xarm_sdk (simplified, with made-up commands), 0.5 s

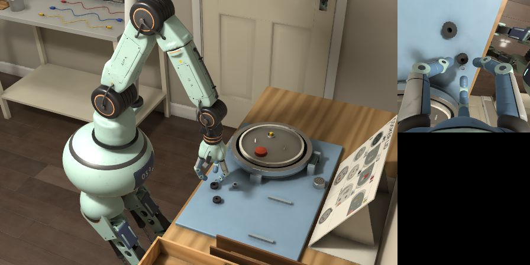R 344 -25 911, 0 0 -100, -93 37 0, 42, tips 0 -30 147, 24 14 146, -25 14 146. Base. Camera 844 -1206 2045, -34 73 -60, 92 40 -3
arm.set_servo_cartesian([343.6, -24.5, 911.3, 179.9, -0.3, -111.5])
arm.set_gripper_position(252)
arm.move_thumb(0.0, -30.4, 146.6)
arm.move_index(24.4, 14.0, 146.1)
arm.move_middle(-24.7, 14.3, 146.1)
base.move(0.0, 0.0, 0.0)

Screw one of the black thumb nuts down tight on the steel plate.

arm.set_servo_cartesian([346.1, -25.8, 872.3, 179.9, -0.3, -112.0])
arm.set_gripper_position(207)
arm.move_thumb(0.0, -25.1, 146.8)
arm.move_index(21.5, 12.6, 146.4)
arm.move_middle(-21.8, 13.1, 146.3)
